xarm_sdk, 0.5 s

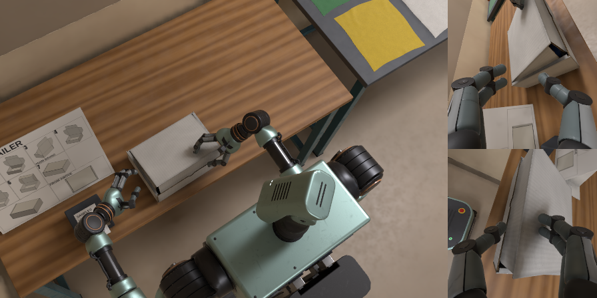R 446 -68 935, 19 68 -70, 88 19 43, 48, tips 0 -33 145, 12 32 146, -12 33 147. L 486 178 973, 38 -78 -50, -65 16 -74, 48, tips 0 33 145, 12 -32 147, -12 -32 146. Base. Camera -25 294 2476, 27 -26 -93, -57 -82 6
right.set_servo_cartesian([445.7, -68.5, 934.5, 148.8, -34.6, 121.2])
right.set_gripper_position(327)
right.move_thumb(0.0, -33.1, 145.2)
right.move_index(11.5, 31.6, 146.2)
right.move_middle(-11.5, 33.4, 147.3)
left.set_servo_cartesian([486.1, 177.9, 972.6, -124.0, -26.5, -137.6])
left.set_gripper_position(326)
left.move_thumb(0.0, 33.4, 145.5)
left.move_index(11.5, -32.4, 146.6)
left.move_middle(-11.5, -31.7, 146.3)
base.move(0.0, 0.0, 0.0)

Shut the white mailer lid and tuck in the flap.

right.set_servo_cartesian([440.3, -69.0, 924.8, 157.2, -36.7, 116.2])
right.set_gripper_position(305)
right.move_thumb(0.0, -33.6, 145.2)
right.move_index(11.5, 31.8, 146.2)
right.move_middle(-11.5, 25.6, 145.1)
left.set_servo_cartesian([486.3, 177.7, 972.6, -124.0, -26.5, -137.6])
left.set_gripper_position(329)
left.move_thumb(0.0, 33.7, 145.5)
left.move_index(11.5, -32.7, 146.7)
left.move_middle(-11.5, -31.2, 146.3)
base.move(0.0, 0.1, 0.0)
